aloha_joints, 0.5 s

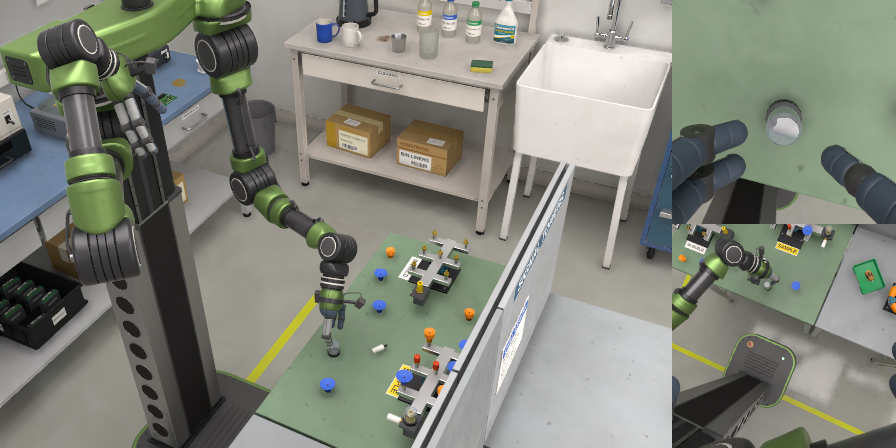R joints 47 81 143 -27 95 -6, 234 -232 1605, 32 22 -92, 47 -88 -5, 126, tips 0 -75 146, 12 74 147, -12 74 147. L joints -20 2 90 35 -71 117, 463 14 928, 0 0 -100, 21 -98 0, 46, tips 0 32 145, 12 -31 147, -12 -31 146. Torso joints 812. Base. Camera 1125 -1133 2285, -39 70 -61, 88 47 -3
[-0.355, 0.027, 1.573, 0.613, -1.241, 2.045, 0.36, 0.000, 0.032, 0.145, 0.012, -0.031, 0.147, -0.012, -0.031, 0.146, 0.826, 1.421, 2.493, -0.478, 1.649, -0.105, 1.00, 0.000, -0.075, 0.146, 0.012, 0.074, 0.147, -0.012, 0.074, 0.147, 0.812, 0.000, 0.000, 0.000]

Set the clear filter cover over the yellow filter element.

[-0.357, 0.041, 1.465, 0.633, -1.165, 1.988, 0.36, 0.000, 0.032, 0.145, 0.012, -0.031, 0.147, -0.012, -0.031, 0.146, 0.826, 1.421, 2.493, -0.478, 1.650, -0.105, 1.00, 0.000, -0.075, 0.146, 0.012, 0.074, 0.147, -0.012, 0.074, 0.147, 0.812, 0.000, 0.000, 0.000]
